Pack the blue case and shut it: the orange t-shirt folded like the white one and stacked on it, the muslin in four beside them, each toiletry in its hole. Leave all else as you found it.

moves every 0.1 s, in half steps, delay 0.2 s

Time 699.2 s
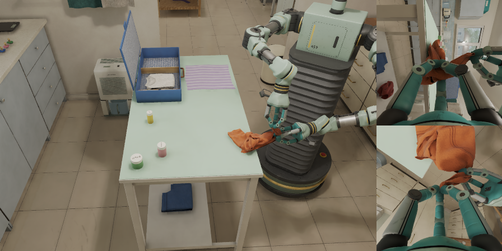C542 R591719496491594468598514513000t500493647i506507647m494505647e575659583 L603743501405505468512413451001t500506648i504497648m486500652e721707514

hold
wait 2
R497496505 L520504510
R492498505 L523504512
hold
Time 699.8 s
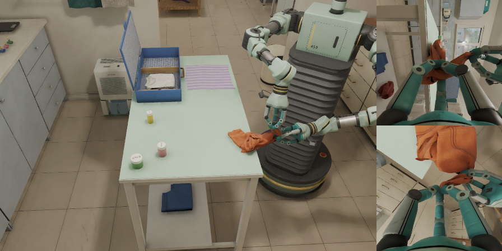C542 R591720496491594468598514513000t500493647i506507647m494505647e575660583 L603744501405505468512413451001t500506648i504497648m486500652e722707514

L520506510
hold
hold
R497492505 L524506510
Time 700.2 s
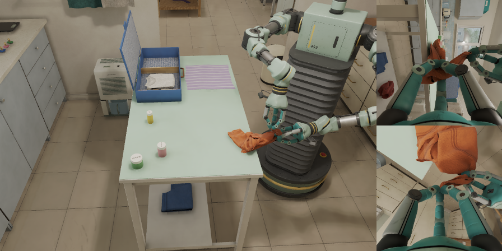C542 R590721496491594468598514513000t500493647i506507647m494505647e575660583 L604743501405505468512413451001t500506648i504498648m485500652e722707514

L529506511
R497492505
hold
hold
R500492504 L528508512
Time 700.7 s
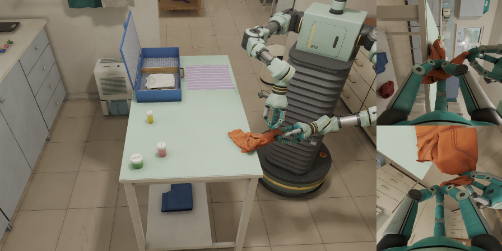C542 R590721497491594468598514513000t500493647i506507648m494505647e575660583 L605743501405505468512413452001t500506648i504498648m485500652e723707514

R503494507 L532508513
hold
hold
hold
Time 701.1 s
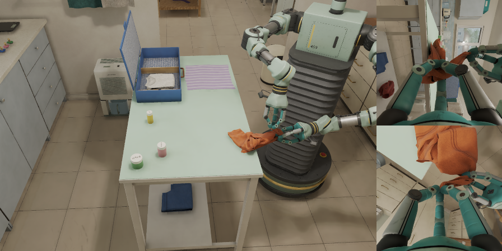C542 R591721497491594468598513513000t500493647i506507648m494505647e575660583 L605743502405505468512413452001t500506648i504498648m485500652e724707514

R501492503 L530506512
R502492504 L535506512
hold
hold
hold
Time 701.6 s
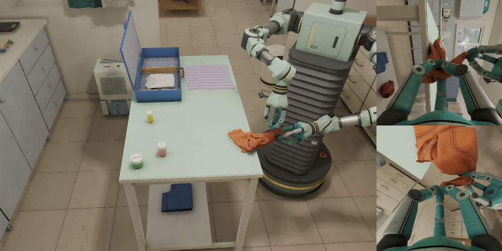C542 R591721497491594468598513513000t500493647i506507648m494505647e575660583 L606743502405505468512413452001t500506648i504498648m485500652e725707514

B499501500
B493507500
B483517500
R507488504 B475525500
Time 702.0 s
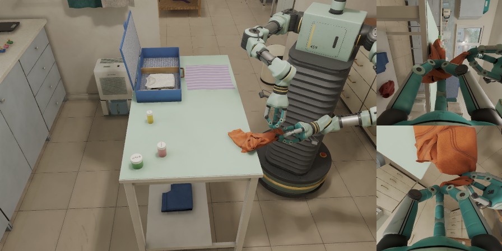C542 R591721497492594468598513513000t500493647i506507648m494505647e575660584 L606743502405505468512413452001t500506648i504498648m485500652e725707514

B474526501
B480519501
Rm534478465
Rt500527479i474475468
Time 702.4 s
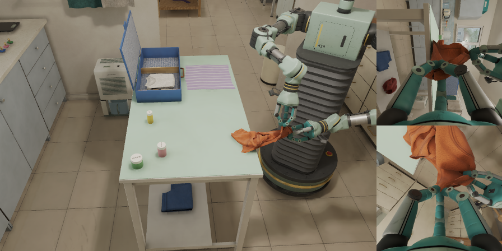C542 R605719500490594467598515513000t500496645i498508645m495501645e586659586 L620744506405505468512413451000t500503647i502494648m485500652e737708517

Lt500471477
hold
hold
hold
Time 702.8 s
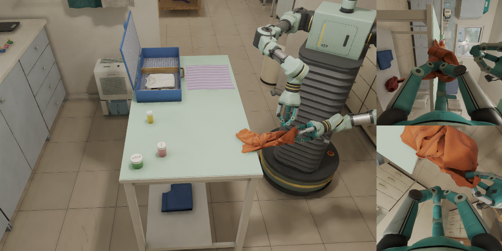C542 R604721500491594468598514513000t500496645i495507643m491498646e590660587 L621745506405506468511414451000t500501646i501492647m485501652e740708518

Rt500526480i477476470m536486467
Rt500520485i483480479m530490476
Rt500514490i490484486m524494484
Rt500508494i498488493m516498491
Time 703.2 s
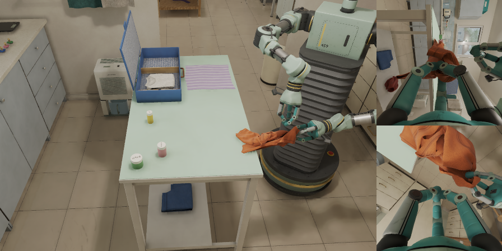C542 R606720501490594468598515513000t500496645i495507643m491498646e589659587 L623745506405506468511413451000t500501646i501492647m485501652e741708518

Rt500502498i506492499m507503497
Rt500501499i507494501m504504499
Rt500501499i506494501
L503496502
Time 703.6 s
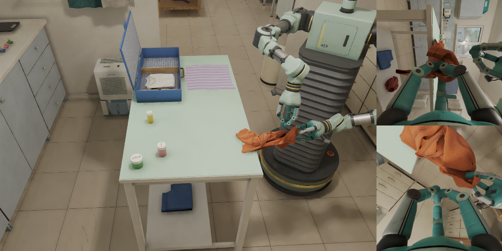C542 R605720501490594468598514513000t500493645i500507644m490501646e589660587 L622745506405506468511413451000t500501646i501492647m485501652e741708518

Ri501496499
Rt500500501i504499501m502502501
hold
Rt500501500
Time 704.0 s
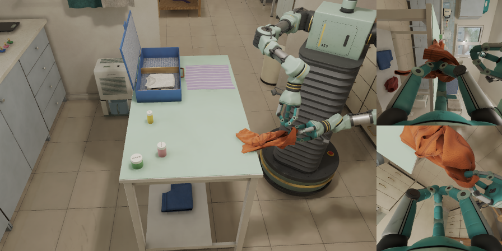C542 R605720501490594468598514513000t500492646i504505645m491503646e589659587 L621745506405506468511413451000t500501646i501492647m485501652e739708518

Rm503500500
Rt500502499m503499499
Ri501499500
Rt500508495i492494493m513492491
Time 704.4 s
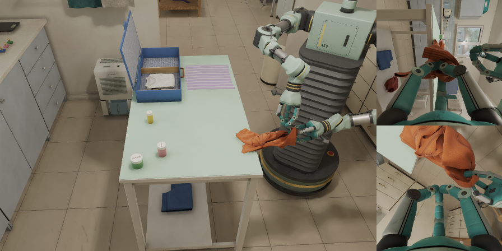C542 R605720501490594468598514513001t500492646i507505646m492505648e589660587 L621745506405506468511413451000t500501646i501492647m485501652e739708518

Rt500514490i485490486m520488484
Rt500507495i493495494m511493492
Rt500499499i502500500m502499498
Rm502499499
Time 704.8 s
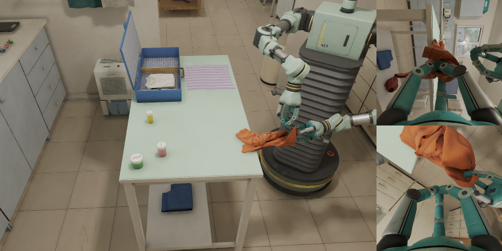C542 R605720501490594468598514513000t500494645i506503643m495503646e589660587 L621745506405506468511413451000t500501646i501492647m486501652e739708518

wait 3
Ri499500500
Rt500502500
hold
Ri498499500
Rm503498498
hold
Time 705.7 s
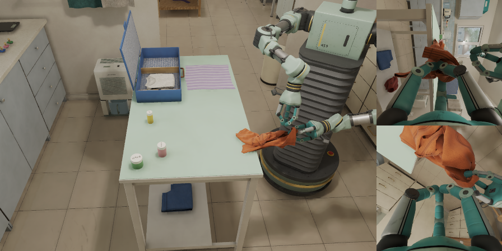C542 R605720501490594468598514513000t500492645i508504645m494504646e589660587 L621745506405506468511413451000t500501646i501492647m486501652e739708518

hold
Rt500502499
hold
Ri498499499
Rm504497498
Ri497499499
hold
hold
hold
hold
hold
Rt500503499
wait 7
L518494504
L523494505
L526494504
L527494505
L529494506
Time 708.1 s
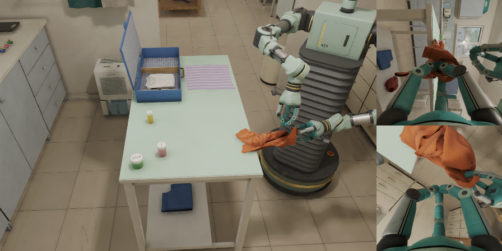C542 R605720501490594468598514513000t500492646i507504645m494504646e589660587 L622745506405506468511413451000t500501646i501492647m486501652e740708518

L530494505
L527496505
L526496504
hold
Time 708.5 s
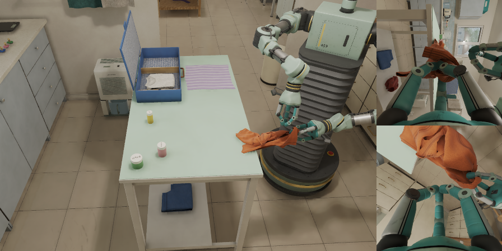C542 R605720501491594468598514513000t500492646i507504645m494504646e589660587 L623745507405506468511413451000t500501646i501492647m485501652e741708518

hold
hold
hold
hold
hold
hold
hold
hold
hold
Rm504497498
hold
hold
hold
hold
hold
hold
hold
hold
hold
hold
hold
hold
hold
hold
hold
hold
hold
hold
hold
hold
hold
hold
hold
hold
hold
hold
Rt500503499
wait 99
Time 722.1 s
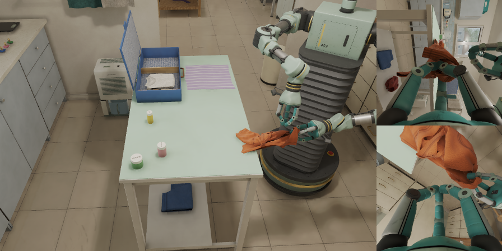C542 R605720501490594468598514513000t500492646i507504645m494504647e589659587 L623745507405506468511413451000t500501646i500492647m486501652e742708518

hold
hold
hold
hold
hold
hold
hold
hold
hold
hold
hold
hold
hold
hold
hold
hold
hold
hold
hold
hold
hold
hold
hold
hold
hold
hold
Rt500502499
hold
hold
hold
hold
hold
hold
hold
hold
hold
hold
hold
hold
hold
hold
hold
hold
hold
Rt500503499
hold
hold
hold
Ri497499499
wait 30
L526494504
L528494504
L530494505
hold
hold
hold
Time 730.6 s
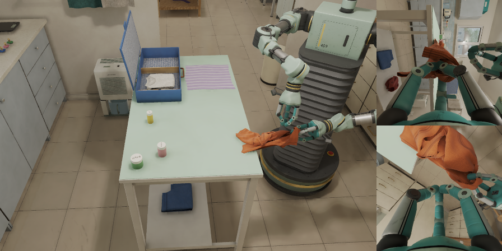C542 R605720501491594468598514513000t500492646i507504645m494504647e589659587 L624745507405506468511413451000t500501646i500492647m486501652e742708518

L527496505
L532496506
hold
hold
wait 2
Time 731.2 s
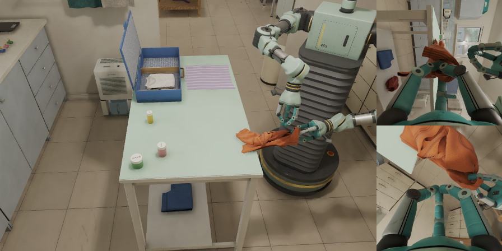C542 R605720501491594468598514513000t500492646i507504645m494504647e589659587 L625745507405506468511413451000t500501646i500491647m486501652e743708518

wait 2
L532494506
L535494505
Lt500472477
L532496506
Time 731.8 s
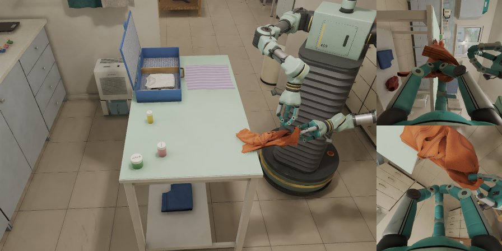C542 R605720501491594468598514513000t500492646i507504645m494504647e589659587 L625745507405506468511413451000t500500646i500491647m485502652e743708518

Lt500474478i469529462m550515454
L526496504t500480483i479530470m545509460
Lt500484486i488527478m538502468
Lt500487488i490526480m536501470
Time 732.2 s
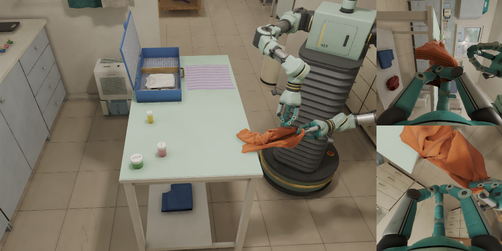C542 R606720501490594468598514513000t500492646i507504645m494504647e589659587 L627745507405506468511413451018t500489639i480491635m498518640e745708518

Lt500489490
hold
hold
L516494505t500489489i491527481
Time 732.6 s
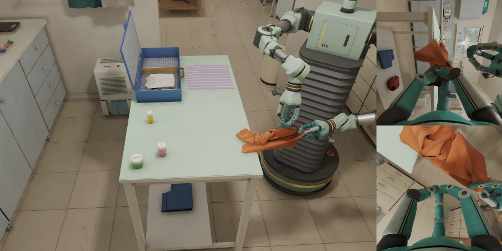C542 R606720501490594468598514513000t500492646i507504645m494504647e589660587 L628745507405506468511413451022t500486637i478491634m497518641e746708518

L518494504
L518496504
hold
hold
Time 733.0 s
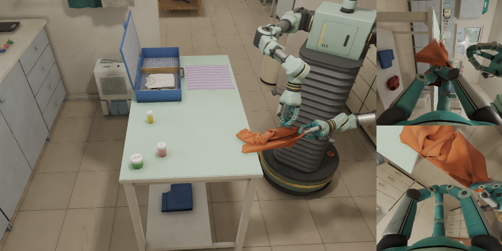C542 R606720501490594468598514513000t500492646i507504645m494504647e589660587 L628745507405506468511413451023t500485637i478491634m496519641e746708518

hold
hold
hold
hold
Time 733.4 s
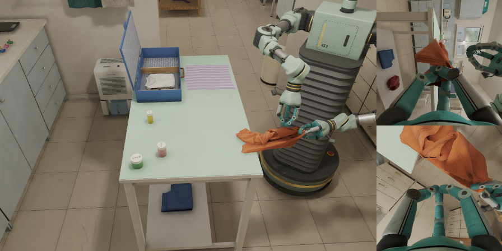C542 R605720501490594468598514513000t500492646i507504645m494504647e589660587 L628745507405506468511413451023t500485637i478491634m496519641e746708518

hold
hold
hold
hold
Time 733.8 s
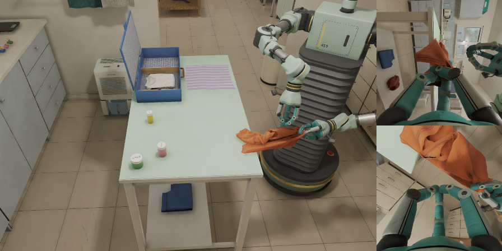C542 R605720501490594468598514513000t500492646i507504645m494504647e589660587 L628745507405506468511413451022t500486638i478491634m496519641e746708518

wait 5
L507494504
L502494504
L502494504
hold
hold
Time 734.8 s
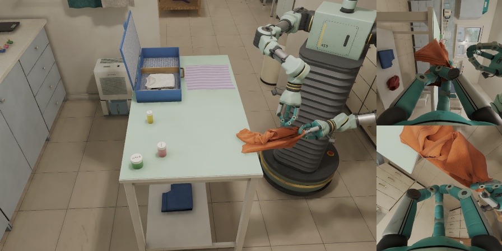C542 R605720501490594468598514513000t500492646i507504645m494504647e589660587 L628745507405506468511413451023t500485637i478492634m496519641e746708518

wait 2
R491502504501504498500t500499499i500501499m501499498
R476506504504508498500t500487501i510507502m490505501
R459512505505514496500t500477501i521513502m477513501
R447516505508516495500t500473500i524514501m474515500
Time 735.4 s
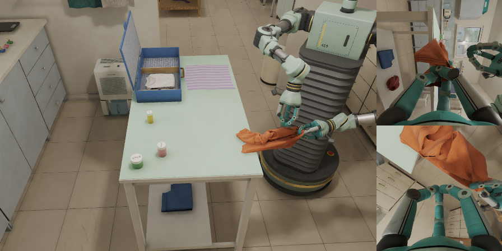C542 R605720501490594468598514513000t500492646i507504645m494504647e589660587 L627745507405506468511413451023t500485637i477492634m496519641e745708518

R442518506508518495500
R442518506509518494500m491505499
R447516505508518495500t500497500
R457514504507516497500i501500500
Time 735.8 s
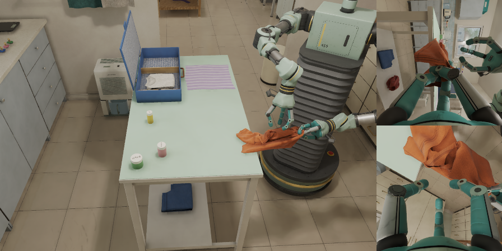C542 R597723501491596472599511505054t500465646i530518647m470517647e589661587 L627745507405506468511413451023t500485637i477492634m496519641e745708518

R474508505504510498500
hold
hold
R502496504
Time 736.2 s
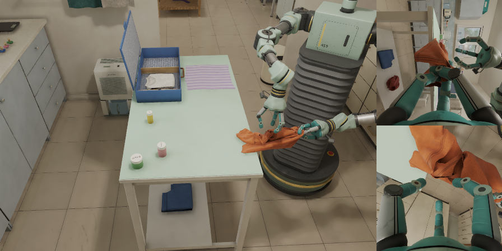C542 R589726502491597477600508496060t500462646i533519646m467519646e590663586 L627745507405506468511413451023t500486638i478492634m497519641e745708518

hold
hold
Lt500490490
hold
R505496503
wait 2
R501504503
R495514504501496503500
